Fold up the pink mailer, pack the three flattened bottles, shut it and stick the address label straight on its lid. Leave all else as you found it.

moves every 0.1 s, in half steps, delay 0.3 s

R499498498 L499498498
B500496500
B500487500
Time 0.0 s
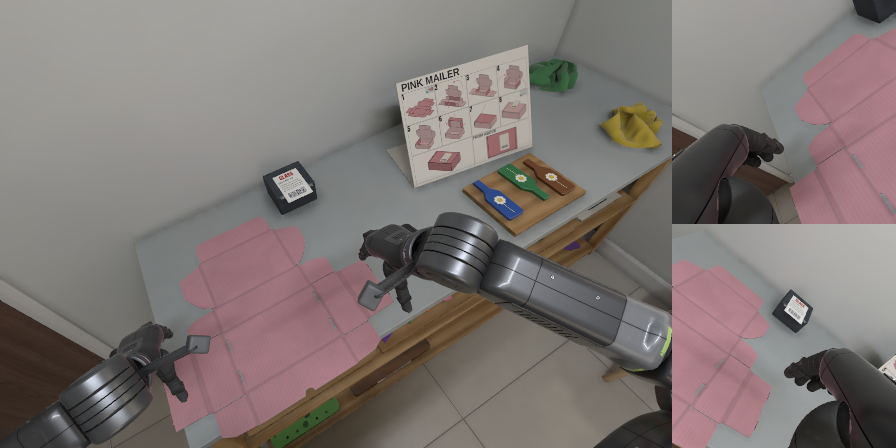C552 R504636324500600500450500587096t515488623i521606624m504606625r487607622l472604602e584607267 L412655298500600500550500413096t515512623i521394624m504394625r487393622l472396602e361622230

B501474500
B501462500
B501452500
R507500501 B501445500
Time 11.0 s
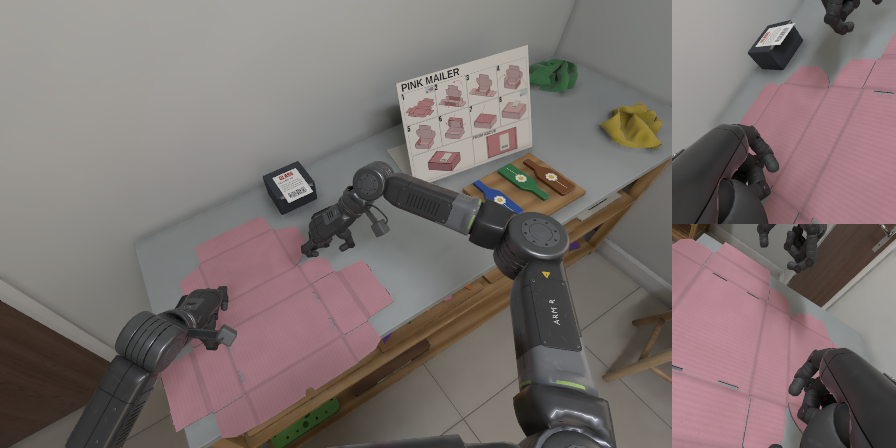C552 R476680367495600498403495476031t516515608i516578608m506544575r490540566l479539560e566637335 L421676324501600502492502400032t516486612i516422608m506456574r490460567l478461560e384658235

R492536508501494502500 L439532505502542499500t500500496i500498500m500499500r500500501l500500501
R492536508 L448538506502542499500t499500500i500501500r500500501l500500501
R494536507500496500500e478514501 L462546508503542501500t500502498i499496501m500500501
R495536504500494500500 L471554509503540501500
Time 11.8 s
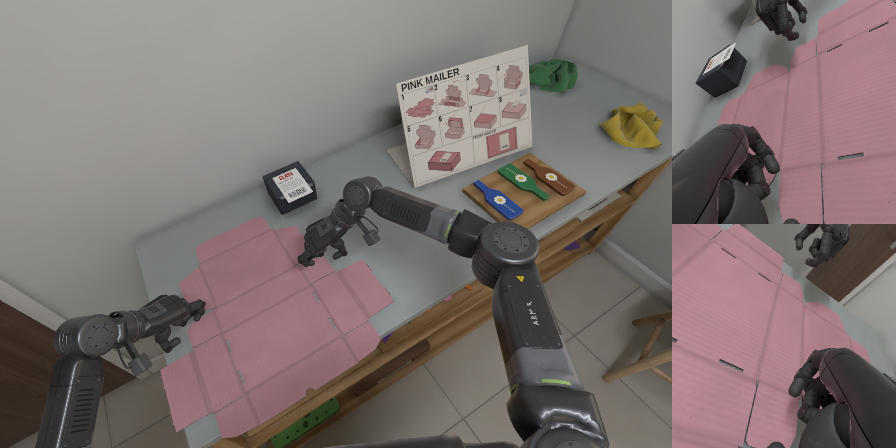C552 R472696371495600498405495468029t516517607i516577608m506544575r490540566l478539560e558645336 L398692327503600503437504422029t516483607i516423608m506456574r490460566l479461560e385663235

R500508500 L498518501501512502500
hold
R501498497
hold
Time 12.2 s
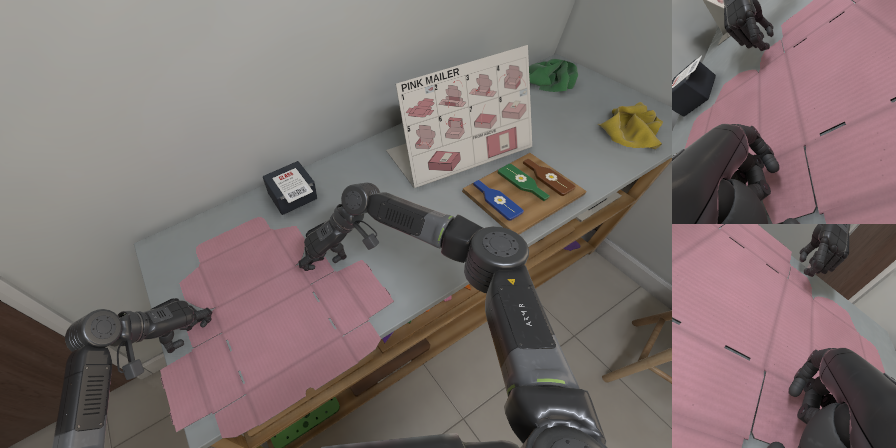C552 R472701372495600498406495467029t516517607i516577608m506544575r490540566l478539560e556647336 L397701329504600503424506435029t516484607i516423608m506456574r490460566l479461560e388664239

hold
hold
hold
R502498499 L501494497
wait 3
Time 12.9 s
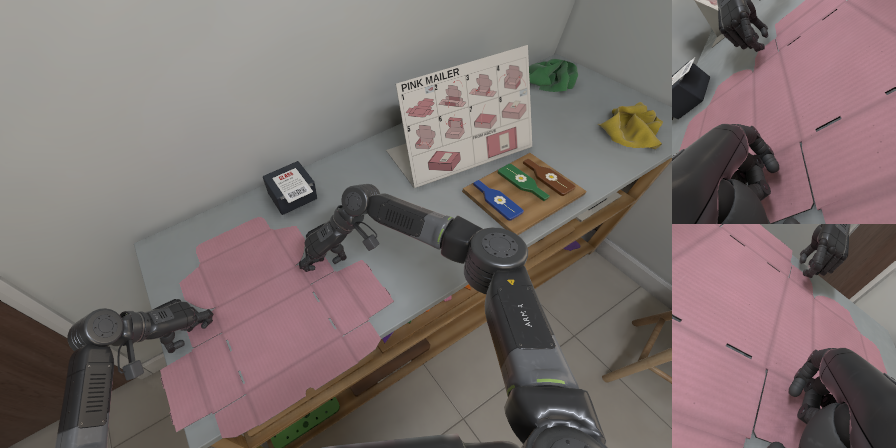C552 R472702372495600498406495467029t516517607i516577608m506544575r490540566l478539560e556647336 L396702329504600503423505436029t516484607i516423608m506456574r490460566l479461560e389664240

Le499494503
R502496499 L502498499e493482499
Le488470497
Le485462496
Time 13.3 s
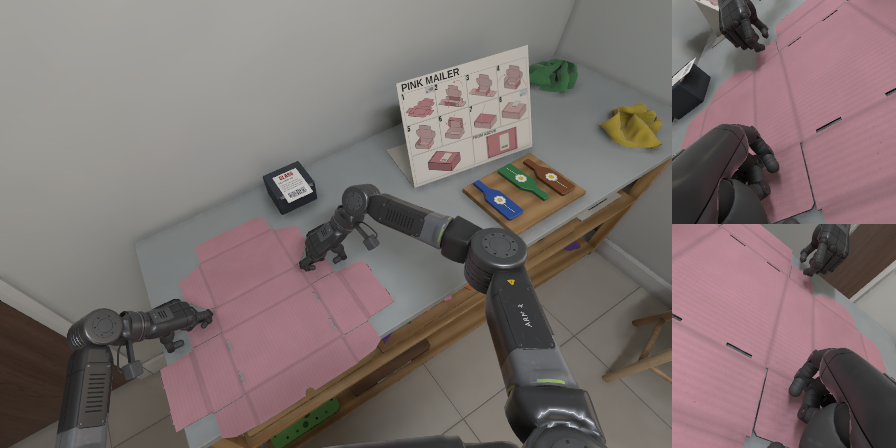C552 R472702372495600498406495467029t516517607i516577608m506544575r490540566l478539560e556648336 L396702329504600503423505436029t516484607i516423608m506456574r490460566l479461560e389664240

Le488462497
Le488462499
Le492462501
Le493462503
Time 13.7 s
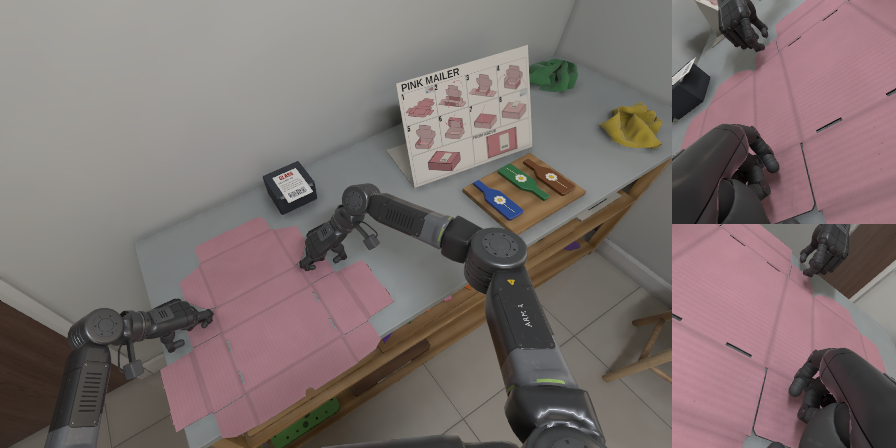C552 R472702372495600498406495467029t516517607i516577608m506544575r490540566l478539560e556647336 L396702329504600503423505436029t516483607i516423608m506456574r490460566l479461560e386659239

Le495462502
hold
Le502486504
hold
